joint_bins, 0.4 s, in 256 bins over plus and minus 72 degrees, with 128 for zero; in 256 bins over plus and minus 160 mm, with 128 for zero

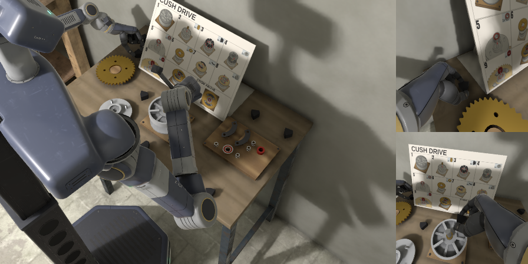R joints 49 37 -85 117 27 -69 65, 441 -7 162, -1 54 -84, 100 1 0, 12, tips 15 28 124, 15 66 125, 7 45 63, -10 41 57, -22 41 51. L joints 71 56 -87 59 104 -51 -25, 537 348 25, -6 -52 -85, -100 9 1, 12, tips 15 -29 124, 15 -67 125, 6 -45 63, -10 -42 56, -22 -42 51. Torso joints 661. Base. Camera -115 -685 1226, 39 40 -83, 72 -69 0

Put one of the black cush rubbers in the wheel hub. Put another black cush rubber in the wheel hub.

128 117 117 119 106 136 139 0 128 128 128 128 128 128 128 128 128 128 129 127 128 129 127 128 128 128 128 128 128 128 0 128 128 128 128 128 128 128 128 128 128 128 128 128 128 128 128 128 128 128
